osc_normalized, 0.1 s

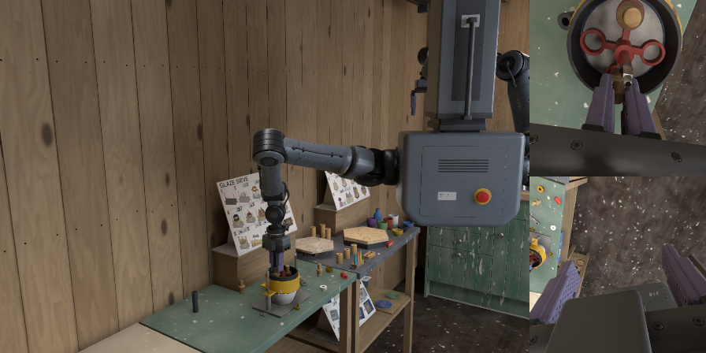R 392 5 693, 0 0 -100, 0 -100 0, 94. L 131 563 149, 0 0 -100, -48 -88 0, 14. Base. Camera -1389 366 774, 97 15 -18, 15 -99 -2

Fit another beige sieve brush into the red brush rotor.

[0.000, 0.000, 0.000, 0.000, 0.000, 0.000, -1.00, 0.001, 0.000, -0.039, 0.000, 0.000, 0.000, 0.99, 0.000, 0.000, 0.000]
